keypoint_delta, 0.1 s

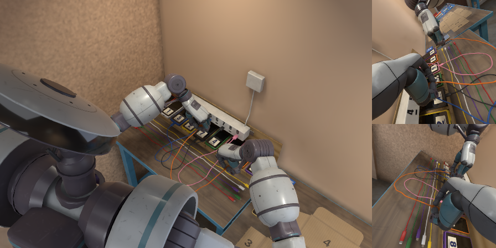R 160 1073 761, 1 100 1, -60 0 80, 0, tips 24 45 133, 27 70 136, 9 56 80. L 50 1046 967, 9 99 9, -85 3 53, 0, tips 24 -47 134, 28 -66 136, 9 -54 89. Base. Camera 1177, -1 72 69, 100 1 0

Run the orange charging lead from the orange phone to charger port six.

R519518519489499495484499492t504522487i505478485m500500501 L538512519490502486488503483t501497498i501504498m500500500 B500500500
